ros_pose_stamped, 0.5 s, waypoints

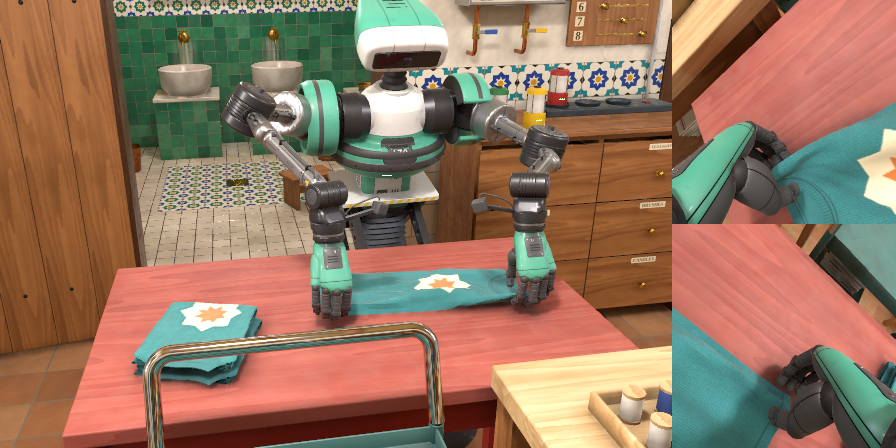R 598 -268 31, -43 2 -90, 90 -4 -44, 28, tips 15 25 124, 21 69 126, 4 69 125, -12 69 122, -28 71 109. L 636 90 31, -45 2 -90, -89 4 45, 29, tips 15 -25 124, 21 -69 125, 4 -69 125, -13 -70 122, -28 -72 109. Base. Camera 1726 -507 644, -91 19 -36, 21 98 -1
right_pose: {position: {x: 0.5985, y: -0.2679, z: 0.0314}, orientation: {x: -0.705, y: -0.673, z: 0.153, w: 0.163}}
right_gripper: {position: 0.0284}
right_thumb: {thumb_x: 0.0149, thumb_y: 0.0253, thumb_z: 0.1244}
right_index: {index_x: 0.0209, index_y: 0.0688, index_z: 0.1256}
right_middle: {middle_x: 0.0037, middle_y: 0.0688, middle_z: 0.1253}
right_ring: {ring_x: -0.0122, ring_y: 0.0690, ring_z: 0.1217}
right_little: {little_x: -0.0278, little_y: 0.0712, little_z: 0.1093}
left_pose: {position: {x: 0.6360, y: 0.0897, z: 0.0315}, orientation: {x: 0.672, y: -0.705, z: -0.166, w: 0.157}}
left_gripper: {position: 0.0293}
left_thumb: {thumb_x: 0.0147, thumb_y: -0.0249, thumb_z: 0.1243}
left_index: {index_x: 0.0209, index_y: -0.0690, index_z: 0.1252}
left_middle: {middle_x: 0.0040, middle_y: -0.0693, middle_z: 0.1253}
left_ring: {ring_x: -0.0126, ring_y: -0.0696, ring_z: 0.1219}
left_little: {little_x: -0.0276, little_y: -0.0716, little_z: 0.1095}
base: {forward: 0.0000, left: 0.0000, turn_left: 0.000}

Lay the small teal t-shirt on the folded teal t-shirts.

right_pose: {position: {x: 0.6186, y: -0.2698, z: 0.0418}, orientation: {x: -0.715, y: -0.682, z: 0.104, w: 0.111}}
right_gripper: {position: 0.0397}
right_thumb: {thumb_x: 0.0148, thumb_y: 0.0185, thumb_z: 0.1244}
right_index: {index_x: 0.0210, index_y: 0.0750, index_z: 0.1256}
right_middle: {middle_x: 0.0037, middle_y: 0.0750, middle_z: 0.1254}
right_ring: {ring_x: -0.0123, ring_y: 0.0745, ring_z: 0.1217}
right_little: {little_x: -0.0279, little_y: 0.0774, little_z: 0.1093}
left_pose: {position: {x: 0.6611, y: 0.0885, z: 0.0416}, orientation: {x: 0.682, y: -0.715, z: -0.113, w: 0.104}}
left_gripper: {position: 0.0403}
left_thumb: {thumb_x: 0.0146, thumb_y: -0.0185, thumb_z: 0.1243}
left_index: {index_x: 0.0210, index_y: -0.0756, index_z: 0.1252}
left_middle: {middle_x: 0.0040, middle_y: -0.0749, middle_z: 0.1254}
left_ring: {ring_x: -0.0126, ring_y: -0.0762, ring_z: 0.1220}
left_little: {little_x: -0.0276, little_y: -0.0781, little_z: 0.1095}
